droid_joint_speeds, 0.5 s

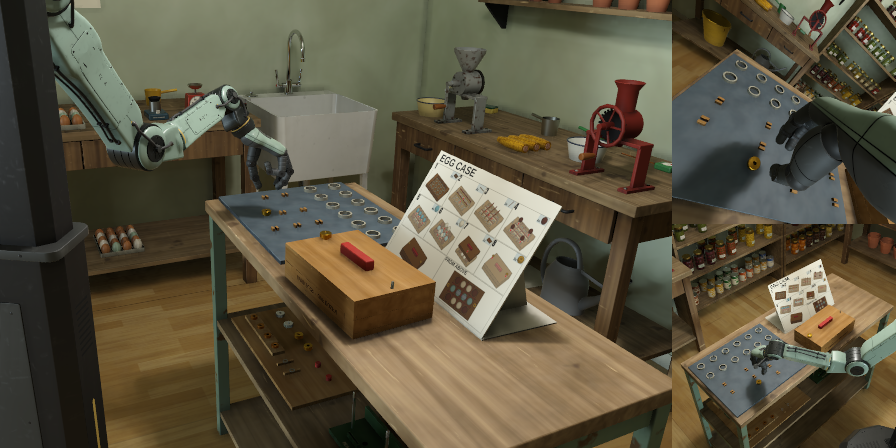R joints 18 30 73 -28 -80 50, 686 -289 114, -1 0 -100, 35 -94 -1, 34, tips 19 29 148, 31 82 150, 8 82 149, -13 49 80. Torso joints 785. Base. Camera -1001 -586 674, 93 6 -37, 8 -100 4

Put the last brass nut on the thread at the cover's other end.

[-0.04, 0.04, -0.34, -0.06, 0.25, 0.17, 0.71, 0.000, 0.000, 0.000, 0.000, 0.000, 0.000, 0.000, 0.000, 0.000, 0.000, 0.000, 0.000, 0.000, 0.000, 0.000, 0.000]
